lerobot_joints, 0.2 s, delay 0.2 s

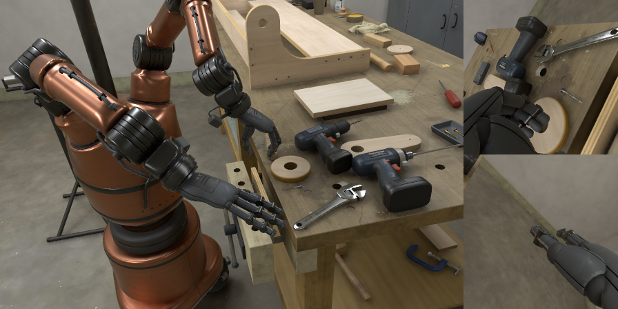R joints 16 51 10 54 -2 31 -37, 717 -276 1083, 18 5 -98, 94 28 18, 41, tips 58 74 73, 28 122 78, 5 132 82, -19 125 78. L joints -23 53 4 80 -63 58 93, 578 0 1032, -9 -1 -100, -84 -54 9, 36, tips 12 -15 104, 18 -63 105, 3 -64 105, -10 -65 102. Torso joints 170. Camera 1032 -609 1519, -56 63 -54, 78 61 -10
{"right_j1.pos": 16.0, "right_j2.pos": 50.7, "right_j3.pos": 10.1, "right_j4.pos": 54.3, "right_j5.pos": -1.7, "right_j6.pos": 30.6, "right_j7.pos": -36.8, "right_grip.pos": 51, "right_thumb_x.pos": 57.6, "right_thumb_y.pos": 73.5, "right_thumb_z.pos": 72.8, "right_index_x.pos": 28.5, "right_index_y.pos": 122.2, "right_index_z.pos": 78.5, "right_middle_x.pos": 5.1, "right_middle_y.pos": 132.0, "right_middle_z.pos": 82.0, "right_ring_x.pos": -19.1, "right_ring_y.pos": 124.7, "right_ring_z.pos": 78.0, "left_j1.pos": -23.2, "left_j2.pos": 52.8, "left_j3.pos": 4.5, "left_j4.pos": 79.7, "left_j5.pos": -63.1, "left_j6.pos": 57.8, "left_j7.pos": 93.4, "left_grip.pos": 44, "left_thumb_x.pos": 12.4, "left_thumb_y.pos": -15.3, "left_thumb_z.pos": 104.0, "left_index_x.pos": 17.6, "left_index_y.pos": -63.3, "left_index_z.pos": 105.0, "left_middle_x.pos": 3.3, "left_middle_y.pos": -63.7, "left_middle_z.pos": 105.0, "left_ring_x.pos": -10.1, "left_ring_y.pos": -64.7, "left_ring_z.pos": 102.5, "t1.pos": 169.7}

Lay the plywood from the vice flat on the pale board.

{"right_j1.pos": 15.9, "right_j2.pos": 50.7, "right_j3.pos": 10.0, "right_j4.pos": 54.3, "right_j5.pos": -1.7, "right_j6.pos": 30.6, "right_j7.pos": -36.6, "right_grip.pos": 50, "right_thumb_x.pos": 57.6, "right_thumb_y.pos": 74.0, "right_thumb_z.pos": 73.0, "right_index_x.pos": 28.5, "right_index_y.pos": 122.3, "right_index_z.pos": 78.4, "right_middle_x.pos": 5.1, "right_middle_y.pos": 132.1, "right_middle_z.pos": 82.0, "right_ring_x.pos": -19.0, "right_ring_y.pos": 124.3, "right_ring_z.pos": 77.7, "left_j1.pos": -28.1, "left_j2.pos": 65.0, "left_j3.pos": 1.2, "left_j4.pos": 64.1, "left_j5.pos": -61.3, "left_j6.pos": 65.9, "left_j7.pos": 103.3, "left_grip.pos": 44, "left_thumb_x.pos": 12.4, "left_thumb_y.pos": -15.0, "left_thumb_z.pos": 104.0, "left_index_x.pos": 17.5, "left_index_y.pos": -63.4, "left_index_z.pos": 104.9, "left_middle_x.pos": 3.2, "left_middle_y.pos": -64.1, "left_middle_z.pos": 105.0, "left_ring_x.pos": -10.2, "left_ring_y.pos": -65.4, "left_ring_z.pos": 102.4, "t1.pos": 169.7}
